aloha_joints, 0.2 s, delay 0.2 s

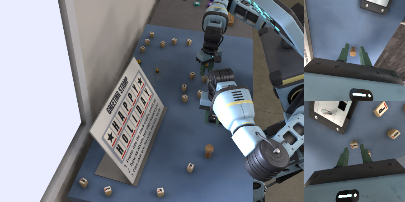R joints 133 41 -97 125 -82 86 -43, 409 -148 64, 0 0 -100, 81 58 0, 35. L joints 132 56 -83 126 105 -99 -25, 403 234 131, 0 0 -100, -99 12 0, 32. Torso joints 347. Base. Camera 563 1089 1033, 6 -72 -69, -99 -10 2
[2.305, 0.980, -1.448, 2.202, 1.827, -1.729, -0.439, 0.29, 2.320, 0.718, -1.688, 2.173, -1.436, 1.496, -0.750, 0.32, 0.347, 0.000, 0.000, 0.000]

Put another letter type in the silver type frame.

[2.302, 0.981, -1.448, 2.203, 1.825, -1.727, -0.440, 0.29, 2.311, 0.718, -1.693, 2.174, -1.447, 1.491, -0.757, 0.32, 0.347, 0.000, 0.000, 0.000]
